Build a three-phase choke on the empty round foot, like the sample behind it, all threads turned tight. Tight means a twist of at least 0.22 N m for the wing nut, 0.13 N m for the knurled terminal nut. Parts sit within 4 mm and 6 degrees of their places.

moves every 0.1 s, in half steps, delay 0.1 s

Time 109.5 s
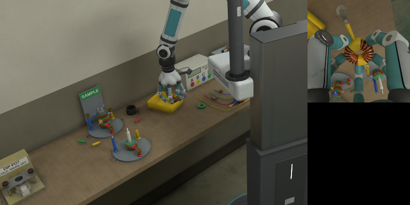C531 R487729631501600501435501424051t500466646i532489646m520527646r481527646l468489646e534577615

R395490428499462503500
R395492428499462503500
R396496429498464501500
R396498429498466501500
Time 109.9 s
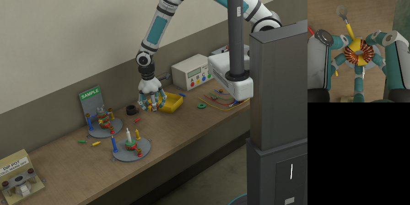C531 R460727613500600501463501407051t500466646i532489646m520527646r481527646l468489646e523586604

R401502433498470501500
R409506438499476503500
R427512450499482503500
R451518465500486500500
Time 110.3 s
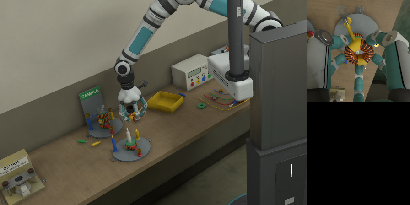C531 R439729599500600500483500401051t500467646i532489646m520527646r480527646l468489646e514598597

R475516480500492500500
R493506493
R500498500499500503500
hold
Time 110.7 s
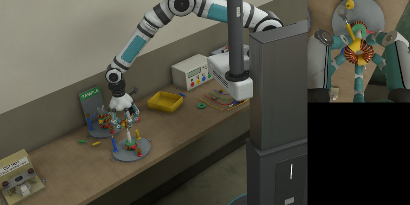C531 R434732595501600500489501401051t500466646i532489646m520527646r481527646l468489646e512603596

hold
R503496501
hold
R506496501
R506496501
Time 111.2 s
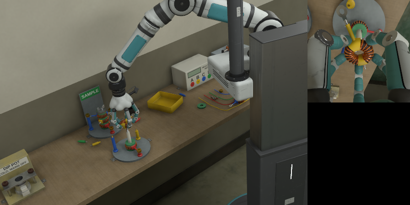C531 R434732596500600500488500401051t500466646i532489646m520527646r481527646l468489646e512602596

hold
R503496501
hold
R503498501
R503512501
R502528499
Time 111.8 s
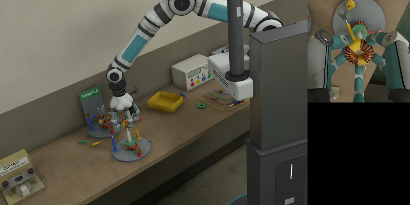C531 R434733596500600500488500401051t500466646i532489646m520527646r481527646l468489646e512602596

R502538499
R502540499
R503536501
R503536501
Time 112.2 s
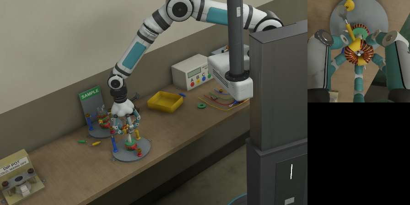C531 R434742596500600500488500401051t500466646i532489646m520527646r481527646l468489646e509609596

R503542501
R503548501
R503540501
R502526499
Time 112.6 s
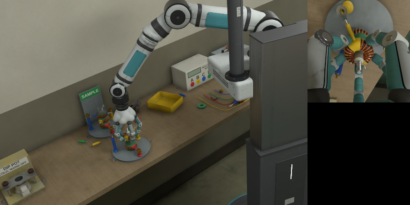C531 R434751596500600500488500401051t500466646i532489646m520527646r480527646l468489646e507615596

R502516499
R502512499
R502506499
R503500501
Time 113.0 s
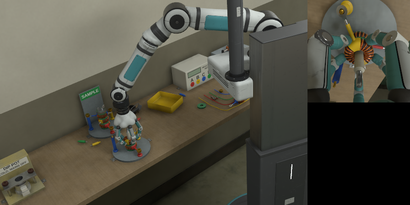C531 R434756596500600500488500401051t500466646i532489646m520527646r481527646l468489646e506619596

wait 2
Rt500508497i488506495m493490496r506490496l512505495
Rt500503499i496502499m498497499r502497499l504502499
R502494499t500499500i501500500m501500500r500501500l499500500
R502490499
R502478499t500499500i501500500m500500499r500500499
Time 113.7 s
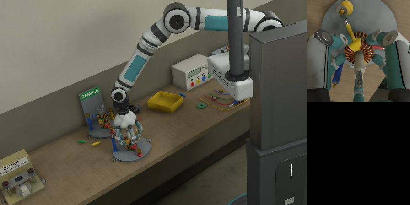C531 R434756596500600500488500401054t500465646i534489647m521529647r480528647l466489647e505619596

R503462501t500499500m500501500r499500500l499500500
R503436501t500497500i502499500m501502500r498502500l498499500
R506418501r498503500l497499500
R515414509i502499500
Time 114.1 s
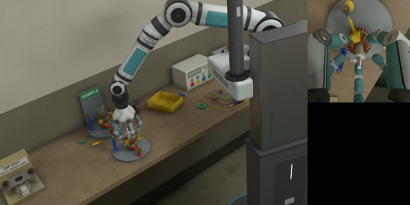C531 R434745596500600500488500401058t500463646i535488647m522530646r479529646l465489647e507613596

R531422525t500499500m501501500
R555438548500502500500r499501500
R577456567
R592472578499502498500
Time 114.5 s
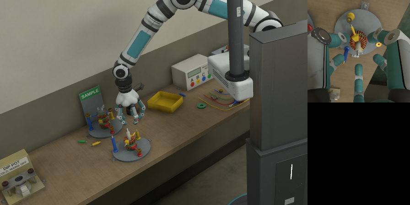C531 R445730606499600500487500401061t500462646i537488647m523531647r477531646l463488647e517593601

R596482581499502498500
R596492581502502499500
R595496583502504499500
R595500583
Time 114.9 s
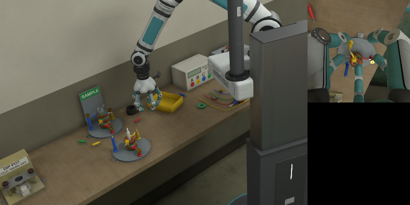C531 R463728621499600500486500401061t500461646i537488647m523531647r477531646l463488647e524585608

R596502581500504500500
R596506581
R596508581502502499500
R596512581502504499500
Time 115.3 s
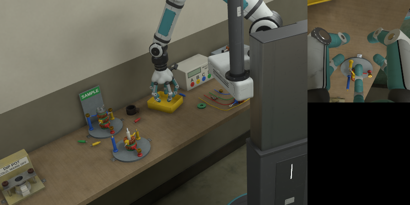C531 R483729639499600500484499401061t500461646i537488647m523531647r477531646l463488647e532579618

R596514581
R594514582502504499500
R594514582
R596518581502504499500
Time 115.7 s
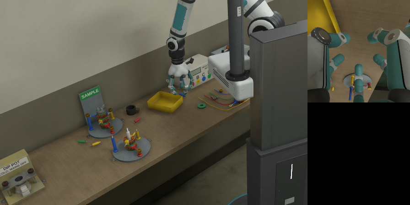C531 R503732657499600500481500402061t500461646i537488647m523531647r477531646l463488647e540578630

R596520581
R595520579502504499500
R595522579
R595526579502502499500
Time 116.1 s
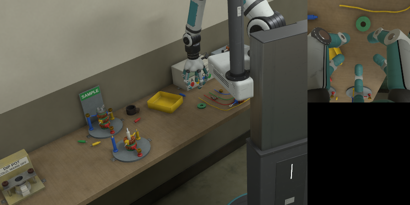C531 R526737677499600500478500402061t500461646i537488647m523531647r477531646l463488647e551581646

R593528580500502500500
R592530578500504500500
R591534577
R585536571502502499500
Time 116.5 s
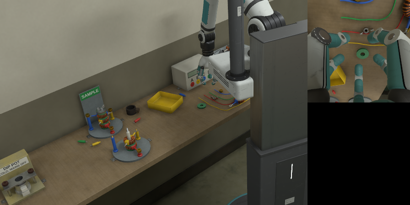C531 R546744695499600499476499403061t500461646i537488647m523531647r477531646l463488647e562587660

R572538563
R552536543502502499500
R531530525
R514518510
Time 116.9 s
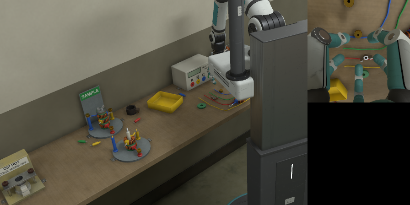C531 R557752705499600499475499403061t500461646i537488647m523531647r477531646l463488647e569595668

R504506502502500499500
R502498499
hold
hold
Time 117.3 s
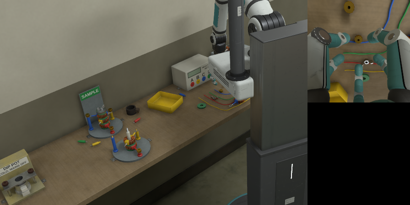C531 R558753705500600500475500403061t500461646i537488647m523531647r477531646l463488647e569596669

hold
R501498497
hold
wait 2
R502510499t500503500i496502500m498497500r502498500l504501500
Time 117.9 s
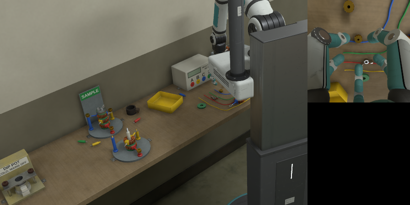C531 R558753705500600500475500403061t500461646i537488647m523531647r477531646l463488647e569596669

R502524499t500506500i493503500m496495500r504495500l507502500
R501540497t500509500i490504500m494492500r506492500l510503500
R499550498t500511500i489504500m493491500r506491500l511504500
R500550500t500510500i494502500m496494500r506491500l505502500
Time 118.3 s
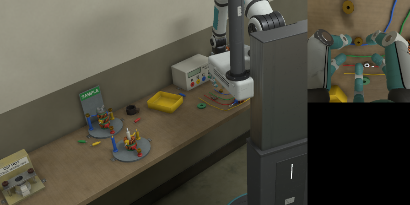C531 R557760705500600500475500403047t500469646i529491647m519525647r481526646l471490647e568603672

R502540499t500504500i494502499m497496500r503496500l506502499
R503526498t500501500i498500499l502501499
R503516498t500500499i496501499m498498499r500500499l503501499
R502506499t500501500i499500500m499499500r501499500l501500500
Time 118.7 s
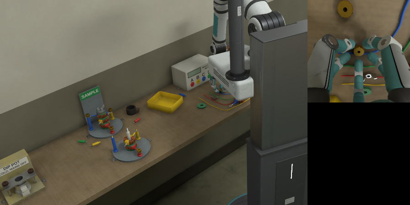C531 R557768705500600500475500403034t500475646i523493646m515520647r485520647l477492646e567609675

Ri499500500m499499500r501499500l501500500
Rm499499500
Rr501499500
Rt500502500i498501500m499498500r501498500l502501500
Rt500505500i496502500m497496500r502496500l504501500
Rr503496500
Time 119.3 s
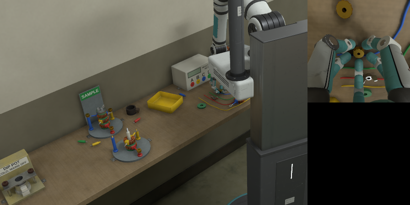C531 R557769705500600500475500403031t500477646i522493646m513519646r486519646l478493646e567609675

Rt500505500i495501500m497496500r503496500l504501500
Rt500505500i495501500m497496500r503496500l504502500
Rt500505500i495501500m497496500r503496500l504502500
Rt500499500i499500500m500500499r501500500l504502500
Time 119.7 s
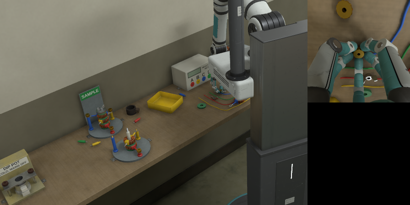C531 R557769705500600500475500403020t500482647i517494647m510515647r489515647l482494646e567609675

Rt500503499i496501498m498496498r502497498l503501499
Rt500506496i492503495m495492495r505493495l507502495
Rt500506497i493503496m495493496r504494496l506501496
Rt500504498i494502497m496495497r503496497l504501497
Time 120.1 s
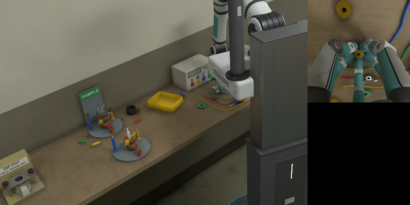C531 R557769705500600500475500403018t500483647i516495647m510514647r490514646l484495646e567609675

R502484499
R499466496i495502497
R487446487500496500500
R467432471500490500500
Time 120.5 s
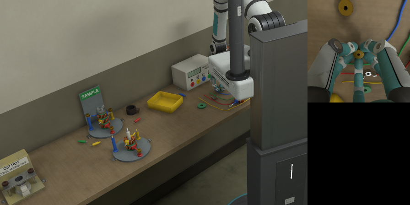C531 R557764705500600500475500403018t500483647i516495646m510514647r490514646l483495646e567606673

R442430452500482500500
R420436433500476500500
R407448424500470500500t500505498m496494497r504495498l506501498
R404458422498468501500t500505497i493502497r504495497l506501497
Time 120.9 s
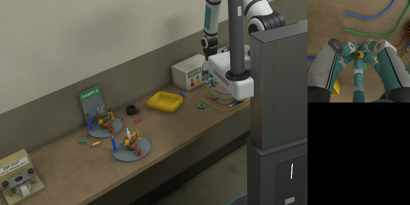C531 R540749691500600501493501400018t500483647i516495646m510514647r490514646l483495646e557590660

R401466419498466501500t500506497m495493496r505494497l507501497
R401470419498464501500r505494496
R400476417498462501500
R400478417498462501500
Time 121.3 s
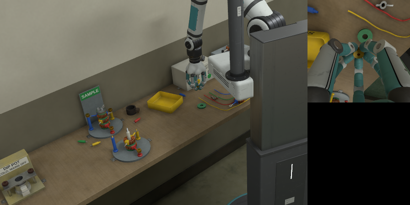C531 R518742674500600500520500402018t500483646i516495647m510514647r490513646l484495646e544585646

R399482418500460500500
R399484418500460500500
R397488417498460501500
R399490418499460503500
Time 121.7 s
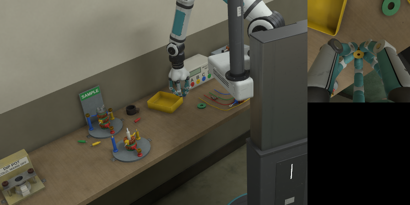C531 R498740658501600501545500410018t500483646i516495647m509514647r490513646l484495646e536585635

R399492418499462503500
R399494415498462501500
R397496417498462501500
R399500418498464501500
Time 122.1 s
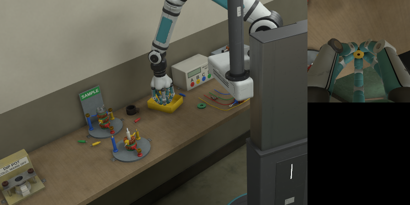C531 R473738638501600501571500430018t500483646i516495647m509514647r490513646l484495646e524589620

R399502418498468501500
R401506419498470501500
R406514423499474503500
R417520432499478503500
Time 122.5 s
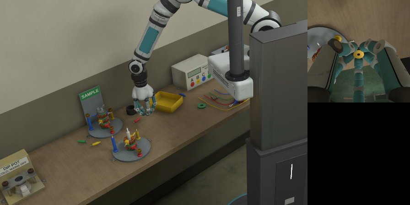C531 R454740622501600500584499446018t500483646i516495647m509514647r490513646l484495646e517596612

R442524452498484501500
R464526471498490501500i493503496m496493496
R487516487
R498504497501498502500
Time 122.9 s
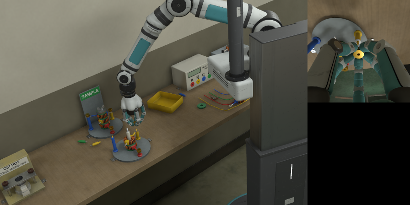C531 R442746613501600500589499455018t500483646i515495646m510514647r490513646l484495646e510607605

hold
hold
R503508501
R503520501
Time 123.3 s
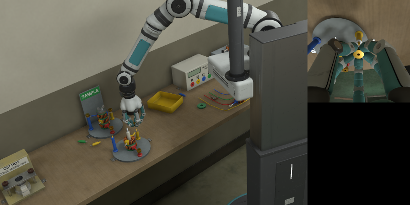C531 R442747613500600500590500456017t500483646i515495646m510514647r490513646l484494646e510608605

R503522501
R503518501
R503514501
R502508499
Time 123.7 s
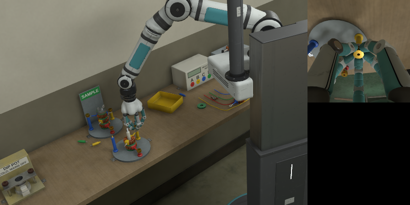C531 R442751613500600500590500456017t500483646i515495646m510514647r490513646l484494646e509610605

R502502499
hold
hold
R502502499500514500500t500507497i491503495m494492495r506493496l508502496
R503506498500534500500t500509496i489504494m493490494r507491495l510503495
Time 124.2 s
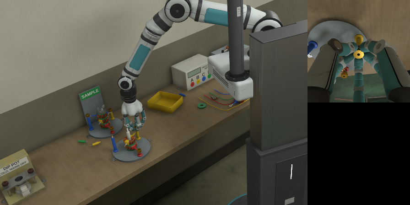C531 R442752613500600500589500455017t500483646i515495646m510514647r490513646l484495646e508612605

R503506498501566502500t500509495i488504493m492489493r507491494l511503494
R502502499501592502500
R502498499498604501500
R502498499498608501500
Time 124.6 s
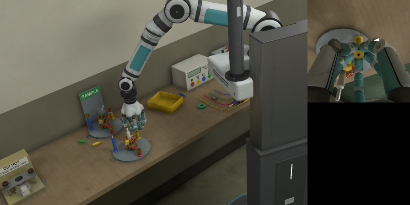C531 R442753613500600501561500421017t500484646i515495646m510513647r491513646l484495646e508612605

R502498499500608500500
R502498499500608500500
R502498499500608500500
R502498499500606500500
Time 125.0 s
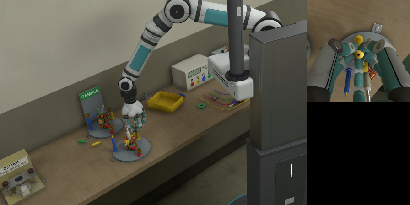C531 R442753613500600500475500403017t500484646i515494646m510513647r491513646l484495646e508612606

R502498499500606500500
R502498499501608502500
R502498499501608502500i489505493m492490493l511501494
R502498499500608500500
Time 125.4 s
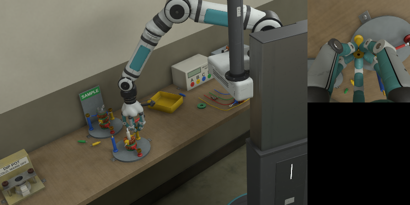C531 R442753613500600500413500450017t500484646i515494646m510513647r491513646l484495646e508612605

R502498499500608500500
R502498499500608500500
R502498499498606501500
R503498501499606503500
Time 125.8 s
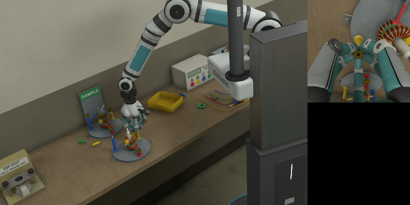C531 R442753613500600500402500518017t500484646i515495646m509513646r490513646l484494646e508613605

R503498501501608502500
R502498499500608500500
R502498499500608500500
R502498499500608500500
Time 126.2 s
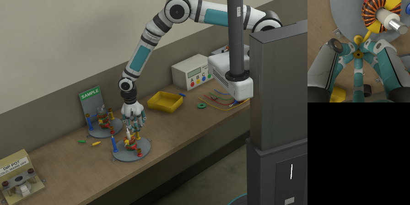C531 R442753613500600500445500583017t500484646i515495646m509513646r490513646l484494646e508613605

R502498499498606501500
R502498499498606501500
R502496499500608500500
R502498499500608500500
